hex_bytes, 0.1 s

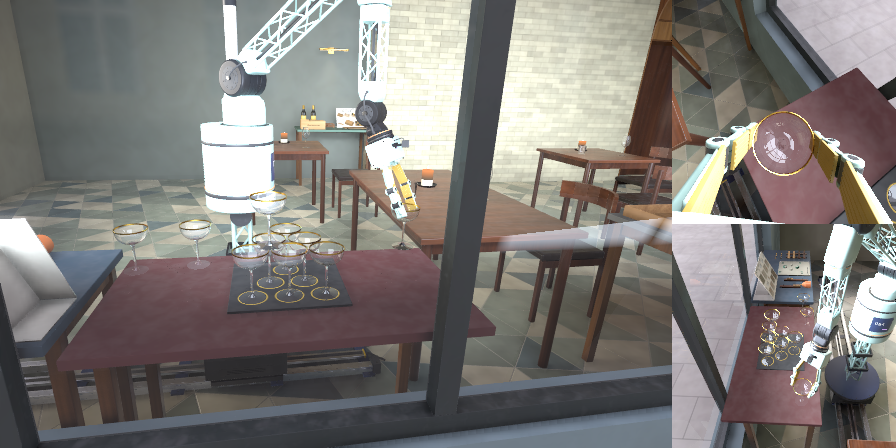R 248 384 1358, 38 90 -21, -48 0 -88, 97. Base. Camera 1340, 1 31 95, 100 -3 0

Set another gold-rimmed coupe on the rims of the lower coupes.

7F390A75C8078077EA816800800800
